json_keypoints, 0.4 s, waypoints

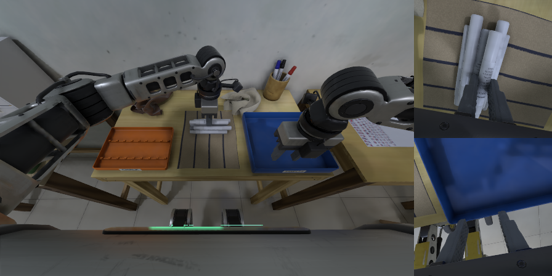R 283 -217 95, 0 0 -100, -1 -100 0, 45. L 448 -8 55, 0 0 -100, -100 1 0, 16. Base. Head 0 56. Camera 111 0 441, 56 0 -83, 0 -100 0
{"right": {"points": [282.9, -216.9, 215.2, 283.0, -184.5, 95.1, 282.5, -249.9, 95.2]}, "left": {"points": [447.4, -8.0, 174.8, 429.7, -7.9, 54.8, 465.3, -8.3, 54.8]}, "base": [0.0, 0.0, 0.000], "head": [-0.001, 0.980]}

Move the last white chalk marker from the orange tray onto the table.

{"right": {"points": [283.1, -216.8, 215.2, 283.2, -184.3, 95.2, 282.7, -249.7, 95.2]}, "left": {"points": [447.5, -7.9, 168.3, 431.8, -7.8, 48.3, 463.5, -8.2, 48.3]}, "head": [-0.003, 0.978]}
